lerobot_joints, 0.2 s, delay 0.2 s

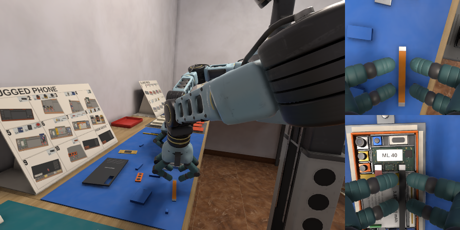R joints 87 25 -110 108 -99 53 -93, 387 18 19, 2 30 -96, 100 -4 0, 8, tips 19 -12 109, 19 12 109, -19 12 109, -19 -13 109. L joints 83 81 -110 137 -105 56 -112, 323 203 30, 6 -30 -95, -98 -20 0, 15, tips 19 15 109, 19 -15 109, -19 -16 109, -19 16 109. Torso joints 655. Base. Camera 238 708 326, 20 -96 -21, -97 -21 6
{"right_j1.pos": 86.6, "right_j2.pos": 25.5, "right_j3.pos": -110.1, "right_j4.pos": 108.0, "right_j5.pos": -99.4, "right_j6.pos": 53.3, "right_j7.pos": -93.2, "right_grip.pos": 7, "right_thumb_x.pos": 18.6, "right_thumb_y.pos": -12.0, "right_thumb_z.pos": 109.0, "right_index_x.pos": 18.6, "right_index_y.pos": 12.0, "right_index_z.pos": 108.8, "right_middle_x.pos": -18.6, "right_middle_y.pos": 12.1, "right_middle_z.pos": 108.9, "right_ring_x.pos": -18.6, "right_ring_y.pos": -12.7, "right_ring_z.pos": 109.3, "left_j1.pos": 82.7, "left_j2.pos": 80.6, "left_j3.pos": -110.2, "left_j4.pos": 136.8, "left_j5.pos": -105.0, "left_j6.pos": 56.0, "left_j7.pos": -111.8, "left_grip.pos": 13, "left_thumb_x.pos": 18.6, "left_thumb_y.pos": 15.5, "left_thumb_z.pos": 109.3, "left_index_x.pos": 18.6, "left_index_y.pos": -15.5, "left_index_z.pos": 109.0, "left_middle_x.pos": -18.6, "left_middle_y.pos": -16.0, "left_middle_z.pos": 109.1, "left_ring_x.pos": -18.6, "left_ring_y.pos": 16.2, "left_ring_z.pos": 108.9, "t1.pos": 655.0, "forward.pos": 0.0, "left.pos": 0.0, "turn_left.pos": 0.0}

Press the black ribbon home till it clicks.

{"right_j1.pos": 87.4, "right_j2.pos": 32.3, "right_j3.pos": -111.1, "right_j4.pos": 112.4, "right_j5.pos": -99.6, "right_j6.pos": 52.9, "right_j7.pos": -96.0, "right_grip.pos": 7, "right_thumb_x.pos": 18.6, "right_thumb_y.pos": -12.5, "right_thumb_z.pos": 108.7, "right_index_x.pos": 18.6, "right_index_y.pos": 12.1, "right_index_z.pos": 108.8, "right_middle_x.pos": -18.6, "right_middle_y.pos": 12.3, "right_middle_z.pos": 109.1, "right_ring_x.pos": -18.6, "right_ring_y.pos": -12.0, "right_ring_z.pos": 109.1, "left_j1.pos": 82.7, "left_j2.pos": 80.6, "left_j3.pos": -110.2, "left_j4.pos": 136.8, "left_j5.pos": -105.0, "left_j6.pos": 56.0, "left_j7.pos": -111.8, "left_grip.pos": 14, "left_thumb_x.pos": 18.6, "left_thumb_y.pos": 15.6, "left_thumb_z.pos": 109.4, "left_index_x.pos": 18.6, "left_index_y.pos": -15.8, "left_index_z.pos": 109.1, "left_middle_x.pos": -18.6, "left_middle_y.pos": -15.9, "left_middle_z.pos": 109.2, "left_ring_x.pos": -18.6, "left_ring_y.pos": 15.5, "left_ring_z.pos": 108.1, "t1.pos": 655.0, "forward.pos": 0.0, "left.pos": -0.1, "turn_left.pos": 0.0}
